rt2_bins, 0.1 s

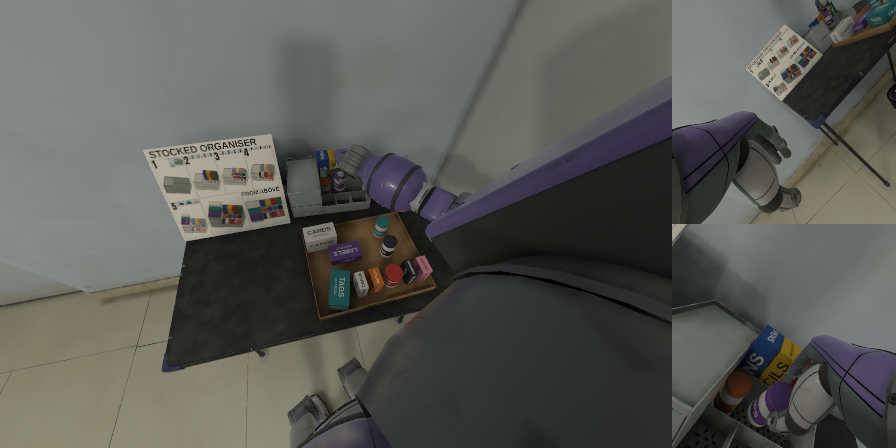R 542 -388 881, 19 -10 -98, 87 -44 22, 23, tips 15 20 124, 15 71 126, 7 45 63, -10 43 56. L 176 455 881, 27 3 -96, -81 54 -21, 40, tips 15 -19 124, 24 -74 125, 6 -75 125, -10 -40 66. Base. Head -35 55. Camera 73 -41 1416, 47 -33 -82, -57 -82 0

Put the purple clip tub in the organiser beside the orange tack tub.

0 128 128 128 128 128 128 234 128 128 128 128 128 128 128 128 128 128 128 128 128 128 128 128 128 128 149 128 128 128 128 128 128 128 128 128 128 128 128 128 128 128 128 128
